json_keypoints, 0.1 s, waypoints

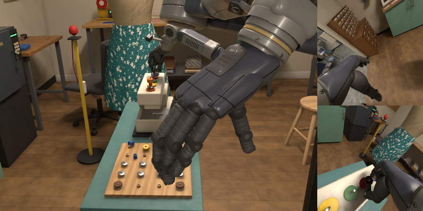R 444 -619 233, 12 6 -99, 47 -88 0, 14, tips 18 26 107, 18 65 108, 7 45 63, -10 43 56, -22 42 51. L 379 469 451, 0 0 -100, -96 -29 0, 96, tips 15 12 123, 21 -106 124, 4 -106 125, -13 -107 122, -28 -104 102. Base. Camera 437 805 661, 0 -92 -39, -100 2 -4
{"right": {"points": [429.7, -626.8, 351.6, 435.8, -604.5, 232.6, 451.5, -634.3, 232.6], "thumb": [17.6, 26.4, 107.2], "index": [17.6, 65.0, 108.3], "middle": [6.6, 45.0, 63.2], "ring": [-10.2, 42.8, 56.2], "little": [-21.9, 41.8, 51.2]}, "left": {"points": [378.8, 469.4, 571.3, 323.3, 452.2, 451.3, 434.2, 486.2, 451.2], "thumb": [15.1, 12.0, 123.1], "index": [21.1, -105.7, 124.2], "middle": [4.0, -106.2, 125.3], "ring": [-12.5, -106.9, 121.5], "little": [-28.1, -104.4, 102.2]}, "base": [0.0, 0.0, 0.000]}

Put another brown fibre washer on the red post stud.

{"right": {"points": [429.9, -625.9, 347.7, 439.2, -609.6, 228.8, 448.5, -627.3, 228.8], "thumb": [18.0, 35.3, 103.8], "index": [19.4, 55.1, 103.8], "middle": [6.6, 45.1, 63.2], "ring": [-10.5, 42.3, 55.7], "little": [-21.5, 41.8, 51.2]}, "left": {"points": [378.8, 469.3, 571.4, 323.3, 451.9, 451.4, 434.2, 485.9, 451.3]}, "base": [-0.4, 0.3, 0.000]}
